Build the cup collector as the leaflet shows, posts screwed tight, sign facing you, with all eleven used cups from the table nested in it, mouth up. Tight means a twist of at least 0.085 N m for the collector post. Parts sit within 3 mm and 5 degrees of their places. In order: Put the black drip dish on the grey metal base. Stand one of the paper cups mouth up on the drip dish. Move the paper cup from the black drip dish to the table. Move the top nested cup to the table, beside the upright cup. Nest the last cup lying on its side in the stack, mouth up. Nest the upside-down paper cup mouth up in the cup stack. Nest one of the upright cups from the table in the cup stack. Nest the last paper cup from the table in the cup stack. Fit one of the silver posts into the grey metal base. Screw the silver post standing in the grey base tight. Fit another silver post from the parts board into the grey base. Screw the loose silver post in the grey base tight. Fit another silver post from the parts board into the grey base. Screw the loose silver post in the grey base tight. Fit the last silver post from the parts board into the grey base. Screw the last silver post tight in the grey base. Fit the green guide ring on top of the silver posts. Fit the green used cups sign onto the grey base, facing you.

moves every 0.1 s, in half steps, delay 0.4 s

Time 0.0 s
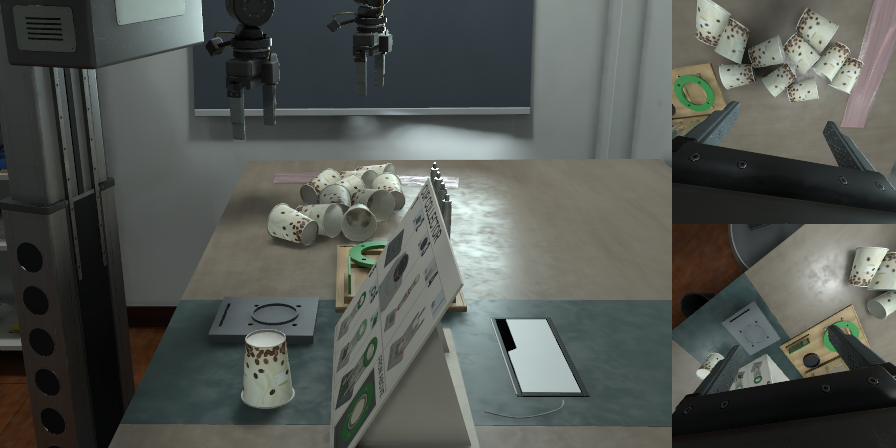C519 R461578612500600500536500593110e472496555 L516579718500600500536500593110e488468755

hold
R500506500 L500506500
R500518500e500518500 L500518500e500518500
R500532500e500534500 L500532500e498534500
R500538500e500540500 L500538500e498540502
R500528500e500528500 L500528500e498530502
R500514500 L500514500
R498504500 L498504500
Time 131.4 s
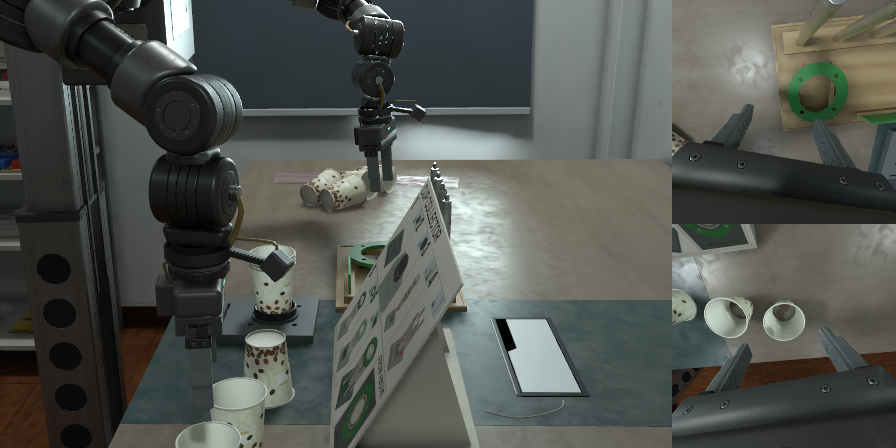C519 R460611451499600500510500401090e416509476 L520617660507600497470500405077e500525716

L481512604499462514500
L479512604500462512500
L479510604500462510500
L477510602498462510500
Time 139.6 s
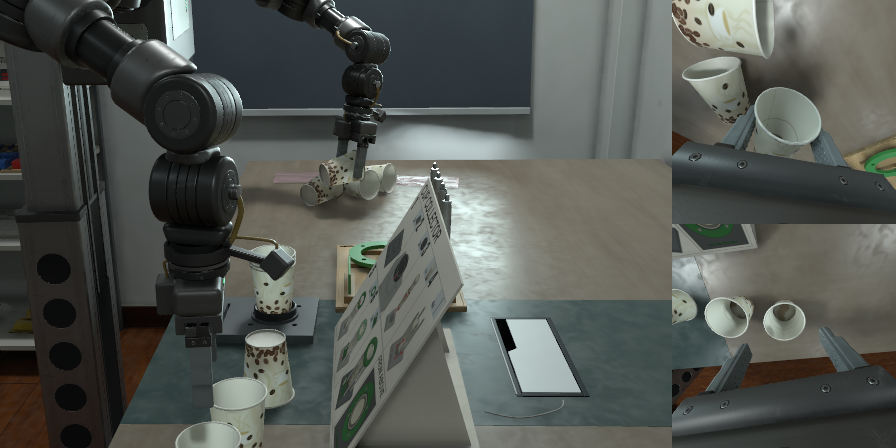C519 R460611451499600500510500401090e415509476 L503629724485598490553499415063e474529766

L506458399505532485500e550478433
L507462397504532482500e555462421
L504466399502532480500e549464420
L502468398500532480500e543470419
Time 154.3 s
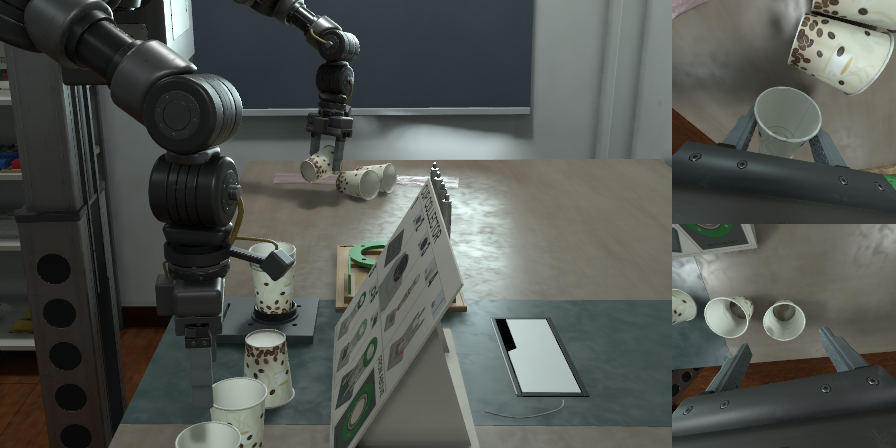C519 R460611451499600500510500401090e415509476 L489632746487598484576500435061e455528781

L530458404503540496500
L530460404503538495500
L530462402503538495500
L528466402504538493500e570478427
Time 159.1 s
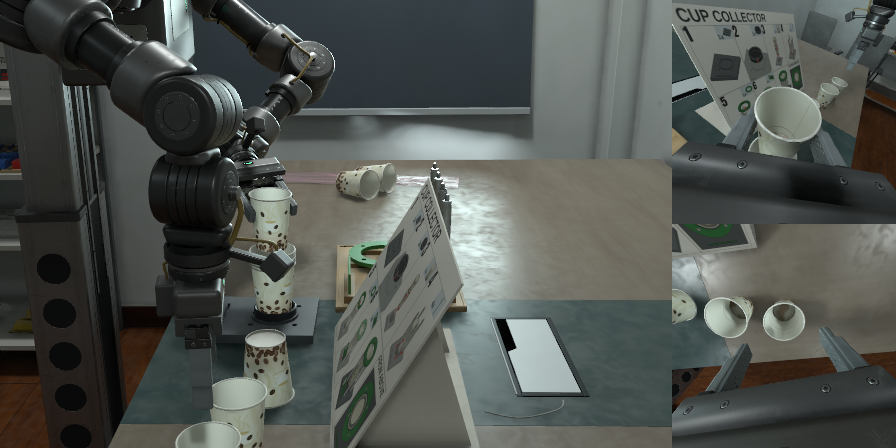C519 R460611451499600500510500401090e415509476 L471603568543531415411500454061e480564676

L500524502e472532515
L500512502500500500526e482520511
L500506502e491510506
hold
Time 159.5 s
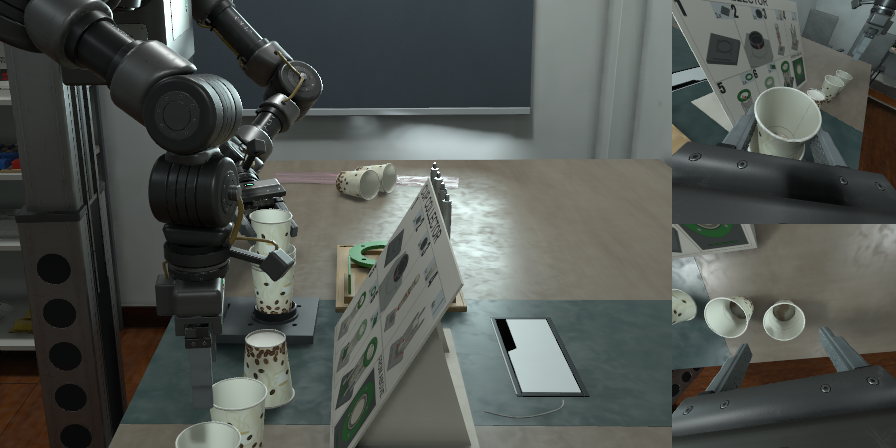C519 R460611451499600500510500401090e415509476 L471612568543531415411500454061e474572679

hold
hold
hold
L496490507
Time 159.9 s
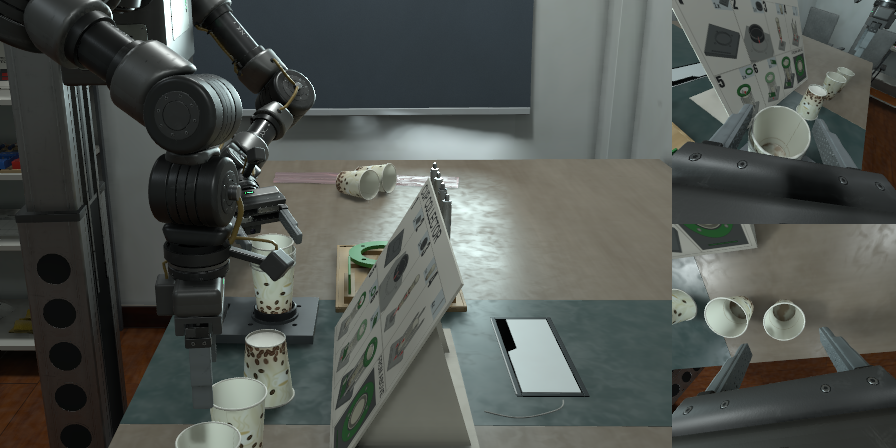C519 R460611451499600500510500401090e415509476 L471614568543531415411500454086e470577682

L494482517e498506520
L495474534502500500500e500510541
L499472555505498503500e510504553
L506476579511496506500
L515484595515496507497
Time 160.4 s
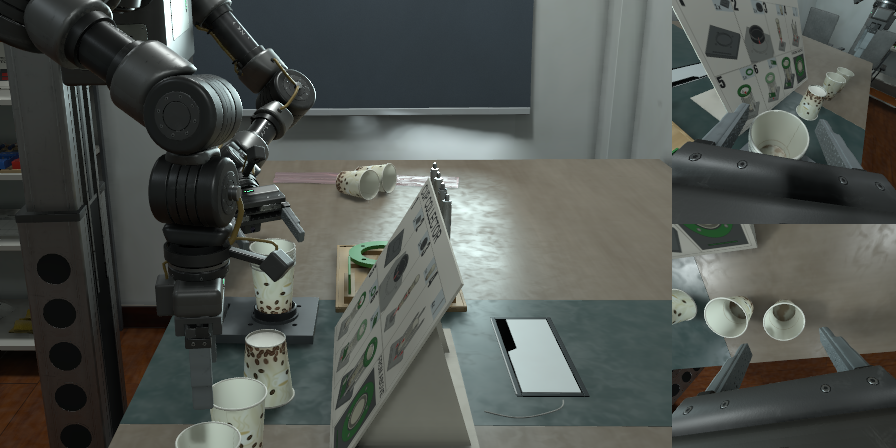C519 R460611451499600500510500401090e415509476 L471613569544531415411500454087e470577684

L525494605518496510500
L529502610518494510500
L528506612520494510500e535454591
L528506612520494512500e535442589
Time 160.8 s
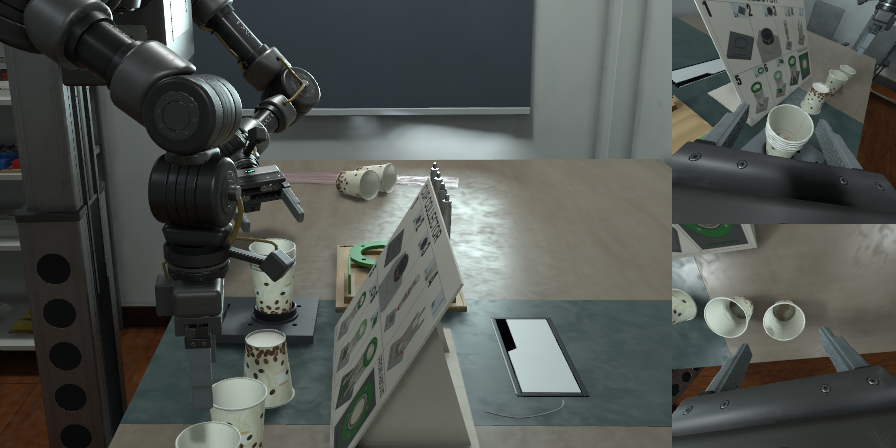C519 R460611451499600500510500401090e415509476 L471608584544538419412500453087e474576697

L530506612520494512500e537430589
L530506614520494512497e535420587
L528506614520494512500
L528506614520494514500e529404579
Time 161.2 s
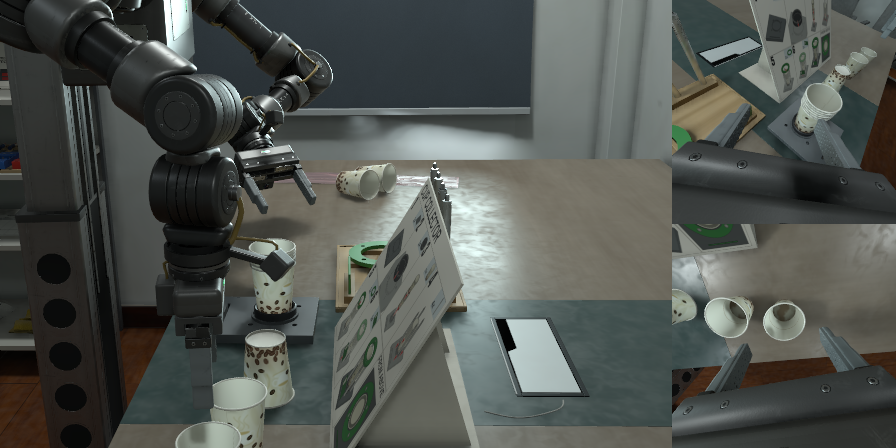C519 R460611451499600500510500401090e415509476 L477608606544552426414501449084e481567715

L528508614522494515500e515412579
L527508616522494515500e505416575
L527508616522494515500
L527510616520494514497e493422566
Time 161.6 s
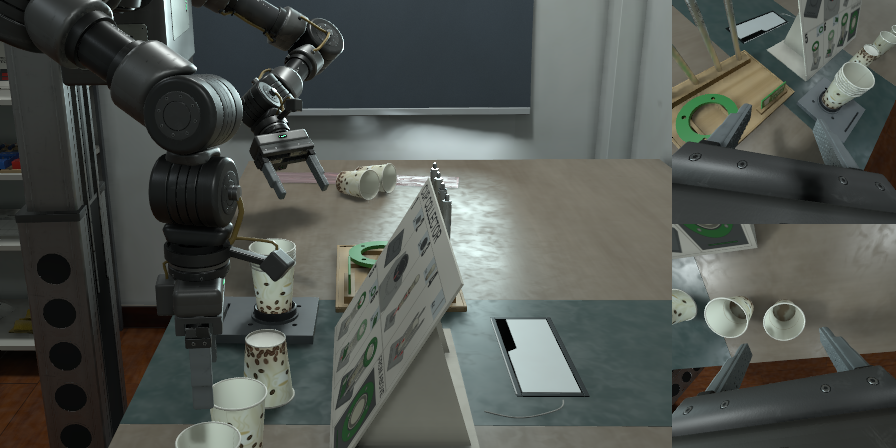C519 R460611451499600500510500401090e415509476 L482609626542563435416500446081e485555729

L527510616520494514496e485428564
L527512618520494514500e480432559
L527510616520492514500e472446560
L527512616521492517500e468454557
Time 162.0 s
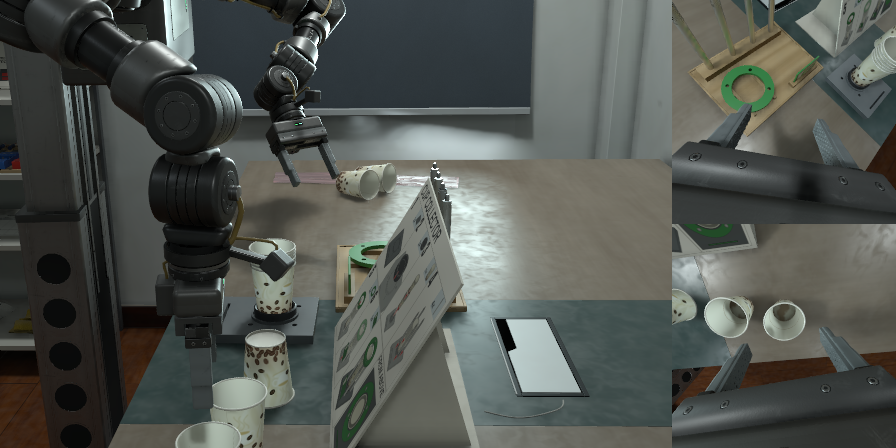C519 R460611451499600500510500401090e415509476 L488610649538575446418500443081e487538744

L527514616521494517500e469454551
L527514616519494516500
L527514616520494514503e463474543
L526516613520494514500
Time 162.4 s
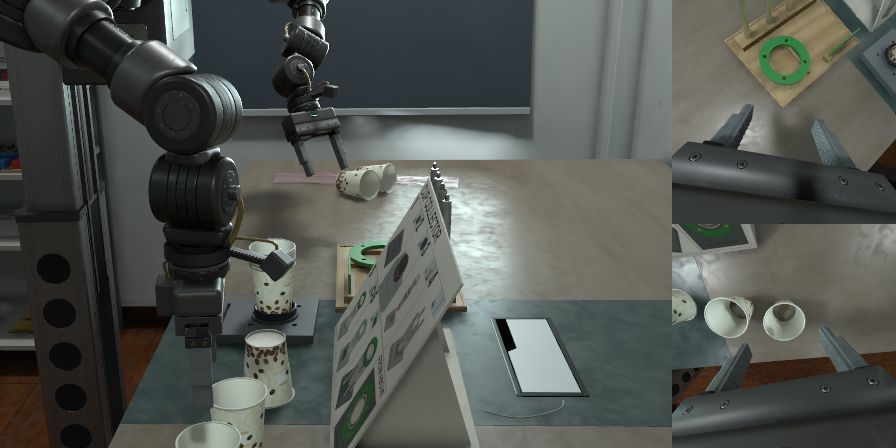C519 R460611451499600500510500401090e416509476 L493613675531586459421500439077e480524761

L526516613519494516500
L526516613517494516500
L526518613517494516500
L524518613517494516500
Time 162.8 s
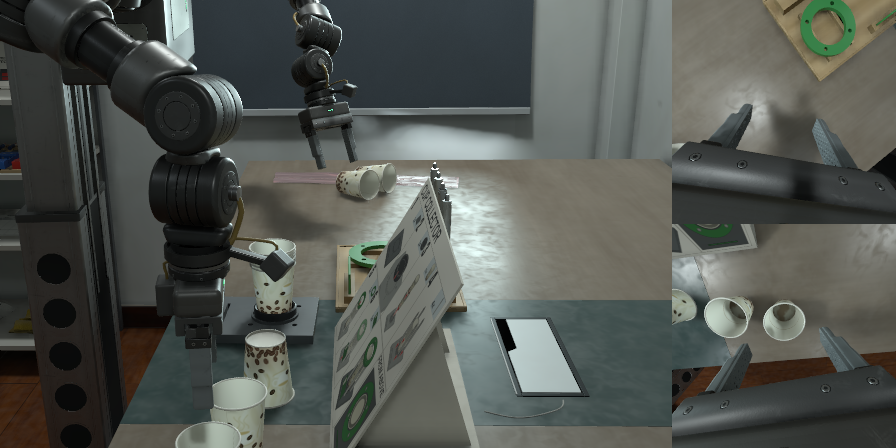C519 R460611451498600500510500401090e415509476 L499616698524593472423500436080e472518770

L524518611517494516500e490496508
L524520611517494516500e495504503
L523526607518494514500
L521530598516494513500
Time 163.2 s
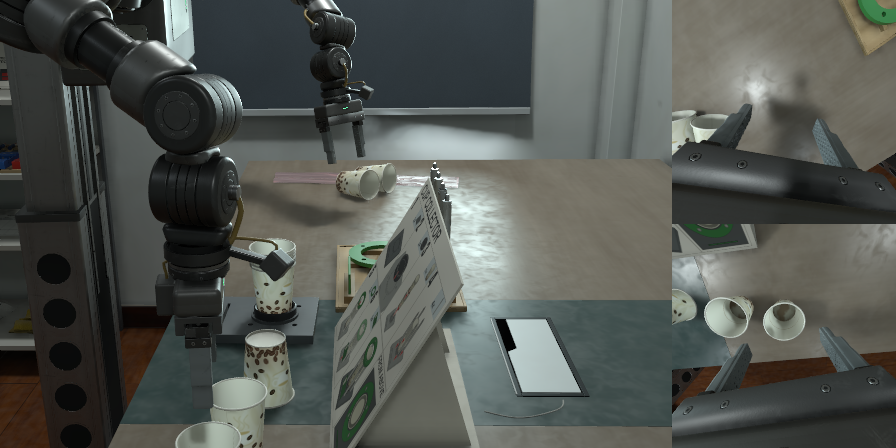C519 R460611451499600500510500401090e415509476 L504619721514598484426499432080e468514775

L517538577512496511500
L513540556509496508500e509532487
L506536532507498504500e506532491
L501528515e501524494
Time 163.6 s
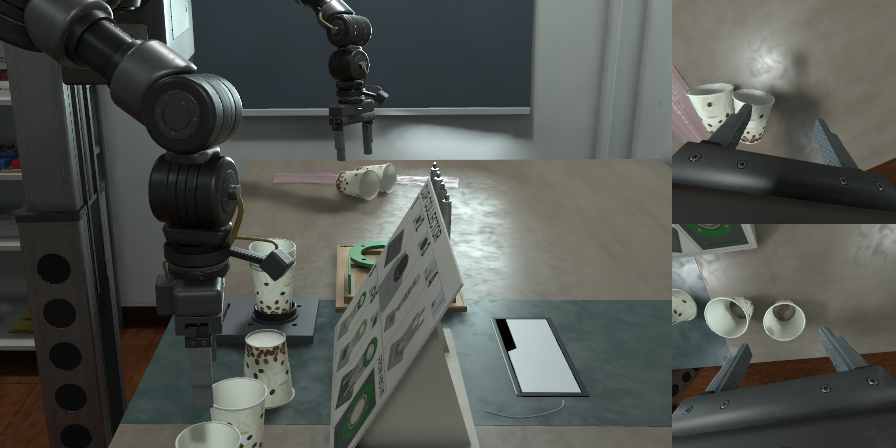C519 R460611451499600500510500401090e416509476 L508623740505600494429499430080e467515775

L502516502
L500504500500500500500
L500502500
hold
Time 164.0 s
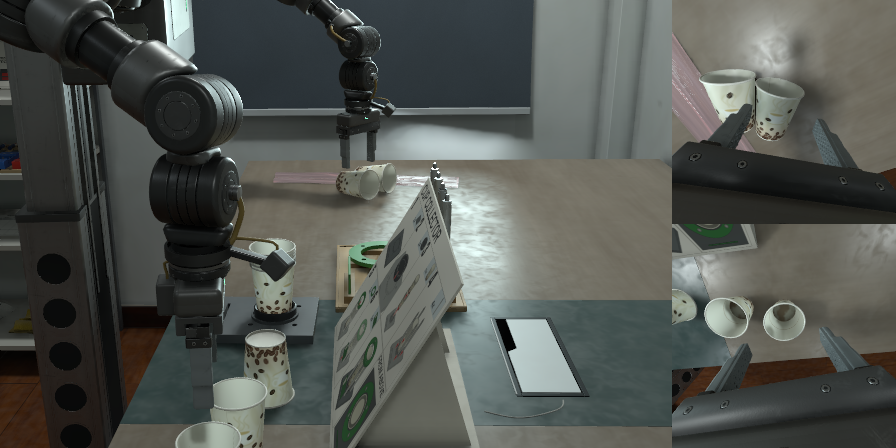C519 R460611451499600500510500401090e416509476 L510631750500600500430499428080e469520773

hold
L500506500
L500514500
L500524498
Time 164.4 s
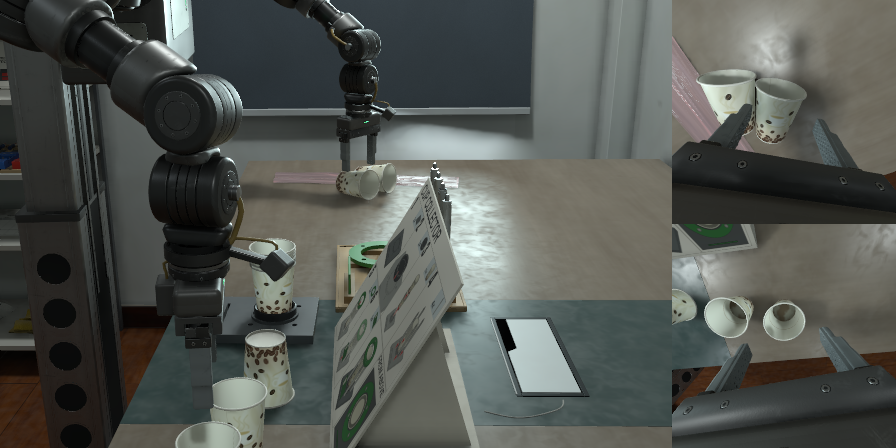C519 R460611451499600500510500401090e416509476 L510632750500600500430500428080e470522772

L498530498500502500500
L497532495
L497532495500500500497
L495530497500500500500
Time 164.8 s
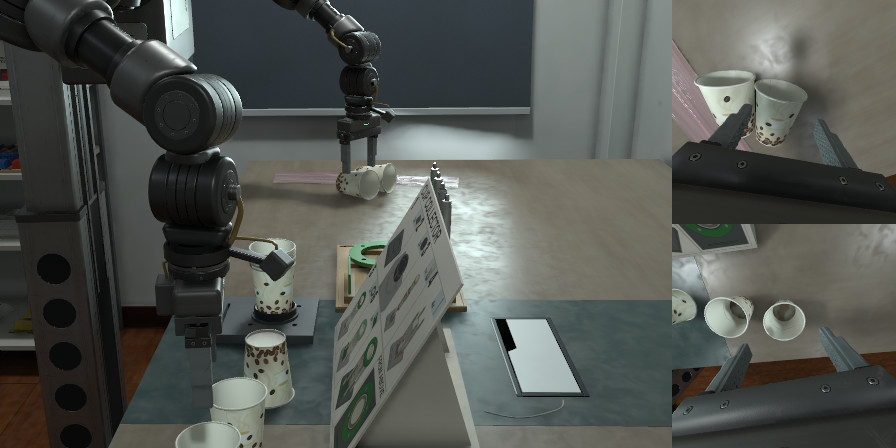C519 R460611451499600500510500401090e416509476 L510634750500600500430500428080e470522772

L496530497
L496526497500500500497
L498522498
L498518498500500500497
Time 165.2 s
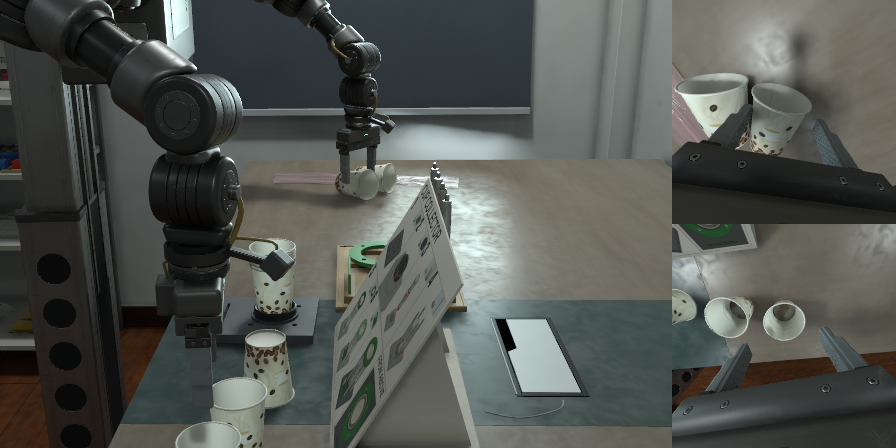C519 R460611451499600500510500401090e416509476 L510641749499600500430499429077e471528769

L500512500
hold
hold
L500500500500500498497
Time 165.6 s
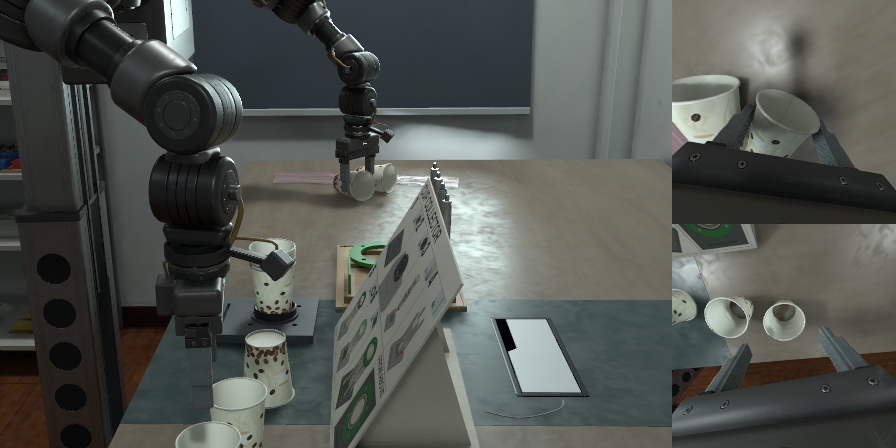C519 R460611451499600500510500401090e416509476 L509646749499600500430499429071e472531767

L500500500500500498496
L500500500500500500500
hold
L500500500500500500497
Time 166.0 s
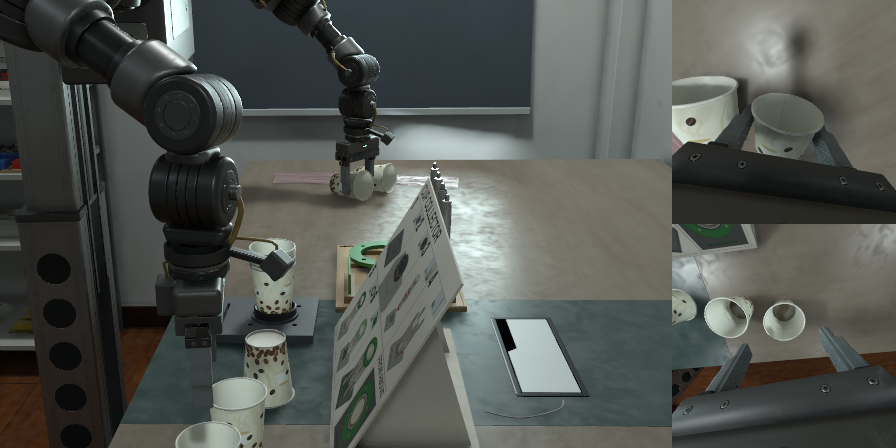C519 R460611451499600500510500401090e416509476 L509647749500600500430500429070e472531767

hold
hold
hold
L500500502500500500497
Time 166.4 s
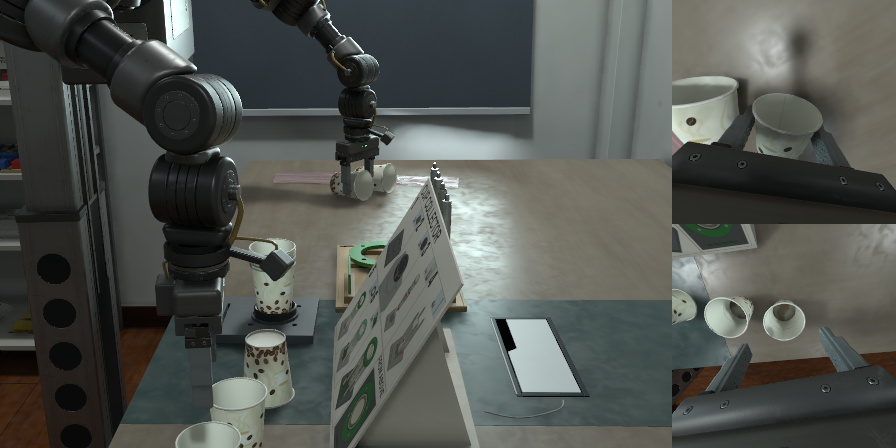C519 R460611451499600500510500401090e416509476 L509647749500600500430500429067e472531767

L500500502500500500496
hold
hold
hold
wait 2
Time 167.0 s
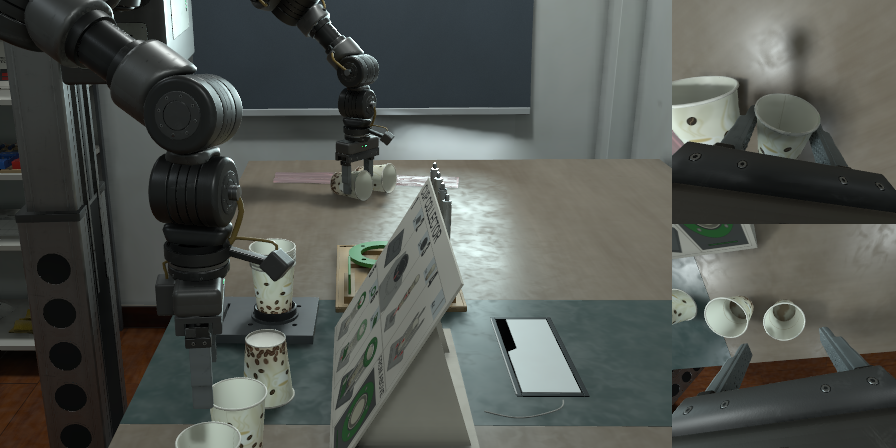C519 R460611451499600500510500401090e416509476 L509647749500600500430500429062e472531767

hold
L498492500500500500497
L498482500500500500509
L500466500
L502454498
L500448498
L500448500
L500458500
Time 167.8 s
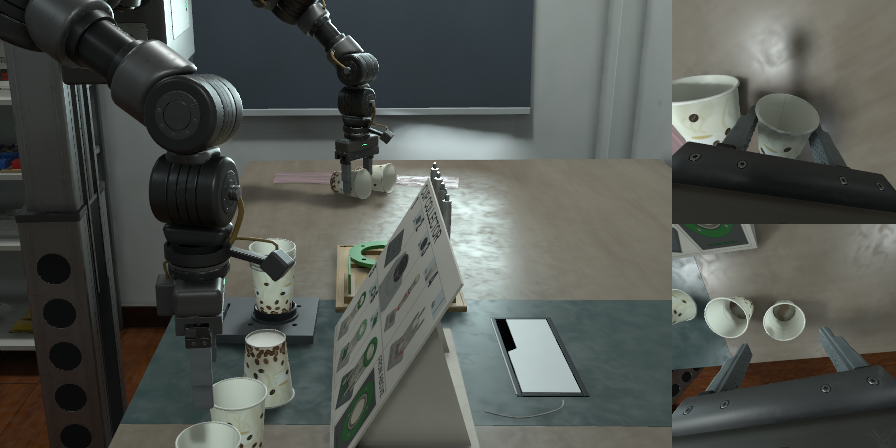C519 R460611451499600500510500401090e416509476 L509644749500600500430500429061e471529769

L500474500
L500488500
hold
hold
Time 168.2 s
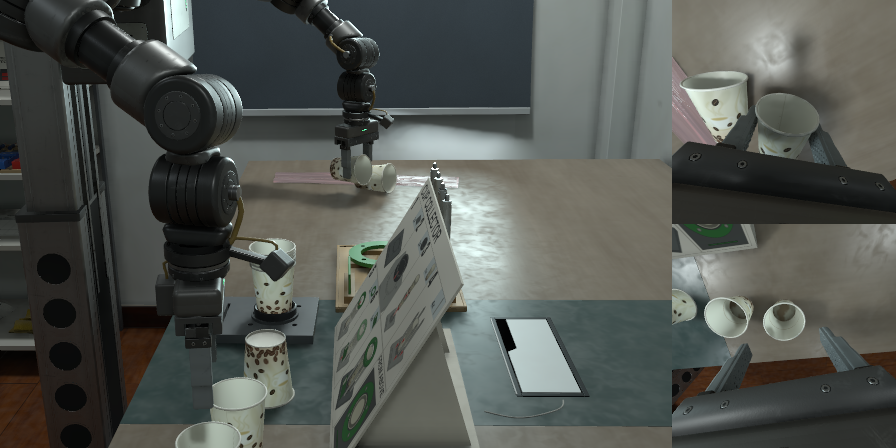C519 R460611451499600500510500401090e416509476 L509634749500600500430500429062e469523772

hold
L498494491498500500500
L495486476496502497500
L493472456493502493500
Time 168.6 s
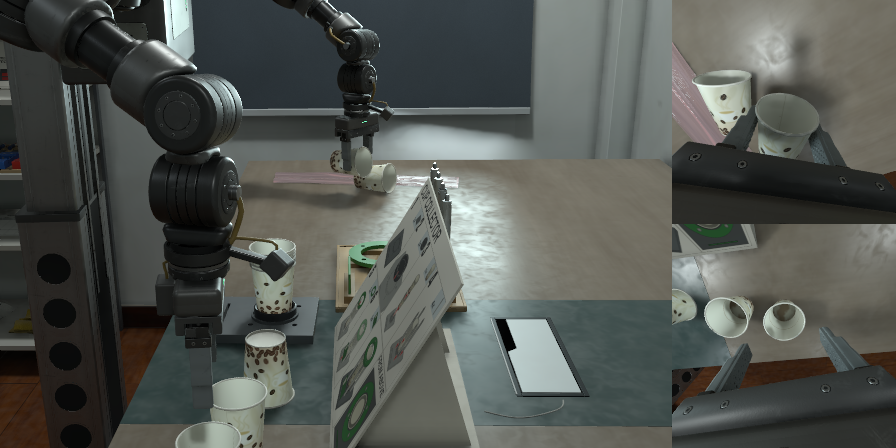C519 R460611451499600500510500401090e416509476 L509632749500600500430500429062e469522772

L488462436490504490500e487478516
L484452417486504487500e484478517
L481448404483506484500e485480515
L480446398483506484500
L480450396483506484500
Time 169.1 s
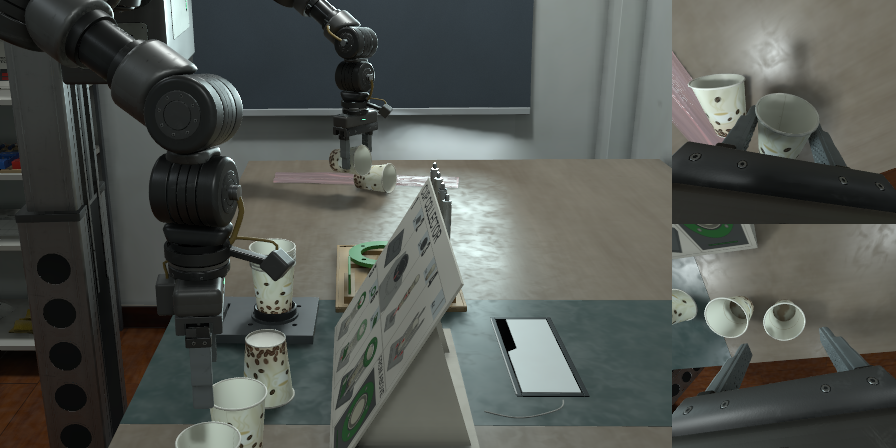C519 R460611451499600500510500401090e416509476 L508628743503600497429500430062e467519774

L479454392481506484500
L479456392481506484500
L480458390481506484500
L478462389479506483500
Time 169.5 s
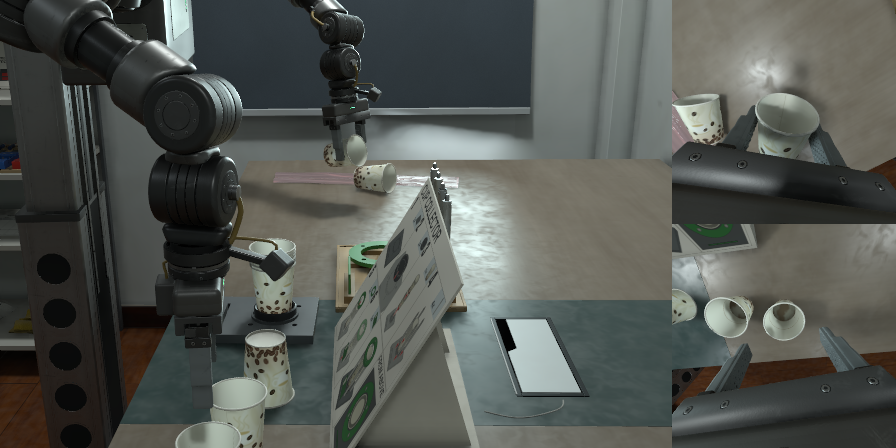C519 R460611451499600500510500401090e415509476 L505619726513598487427500432062e465517776

L476468389479506483500e525514477
L478470389479506483500e531520470
L478474385479506483500
L477478385478506485500
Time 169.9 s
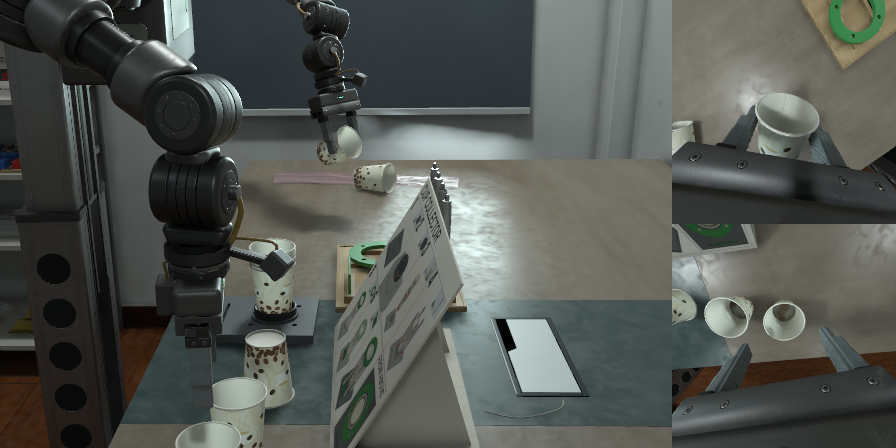C519 R460611451499600500510500401090e415509476 L500609701524593473424501435062e468518774

L477482385479508483500
L477486385479508483500
L475490385479506483500
L477490385479506483500e505592446
